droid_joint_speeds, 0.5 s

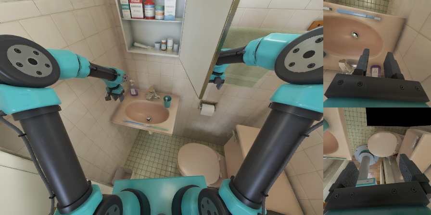R joints -2 24 97 -23 61 14, 605 -350 275, 0 0 -100, 0 -100 0, 94. L joints -5 31 104 -25 50 5, 613 271 188, 0 -2 -100, 30 95 -2, 36. Camera 49 -4 711, 67 -3 -75, -5 -100 0

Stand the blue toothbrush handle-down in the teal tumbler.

[0.09, -0.20, 0.24, -0.02, -0.07, -0.06, 0.00, -0.02, 0.07, 0.08, -0.01, -0.12, -0.64, 0.62]
